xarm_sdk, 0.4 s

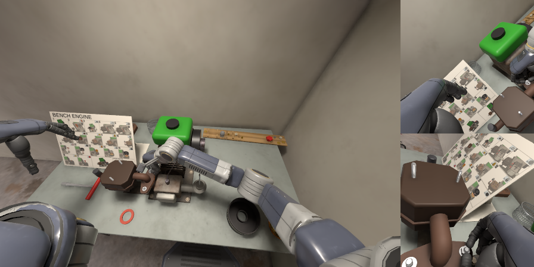R 385 255 107, -21 14 -97, 59 81 -1, 1, tips 17 35 106, 18 58 107, 6 43 69, -10 40 61, -21 39 55. L 297 434 362, 0 0 -100, -98 17 0, 96, tips 15 12 123, 21 -106 124, 4 -106 125, -13 -107 122, -28 -104 102. Base. Head 5 47. Camera 112 8 675, 68 5 -73, 8 -100 0
right.set_servo_cartesian([384.7, 255.5, 106.6, -179.6, -14.8, 144.0])
right.set_gripper_position(10)
right.move_thumb(17.4, 34.6, 106.0)
right.move_index(18.4, 58.3, 106.8)
right.move_middle(6.2, 43.2, 68.7)
right.move_ring(-10.1, 39.9, 61.3)
right.move_little(-20.8, 39.5, 55.2)
left.set_servo_cartesian([297.4, 434.2, 362.1, 179.8, -0.1, -100.0])
left.set_gripper_position(850)
left.move_thumb(15.0, 12.0, 123.1)
left.move_index(21.1, -105.7, 124.2)
left.move_middle(4.0, -106.2, 125.3)
left.move_ring(-12.5, -106.9, 121.5)
left.move_little(-28.1, -104.4, 102.2)
base.move(0.0, 0.0, 0.0)
head.move(4.6, 47.0)

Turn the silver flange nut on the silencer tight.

right.set_servo_cartesian([384.4, 256.5, 107.2, -179.9, -14.9, 119.8])
right.set_gripper_position(3)
right.move_thumb(17.3, 34.4, 105.7)
right.move_index(18.5, 58.9, 106.7)
right.move_middle(6.2, 43.2, 67.8)
right.move_ring(-10.0, 39.9, 60.5)
right.move_little(-21.2, 39.4, 55.4)
left.set_servo_cartesian([297.4, 434.9, 361.6, 179.9, -0.1, -99.9])
base.move(0.0, 0.2, 0.0)
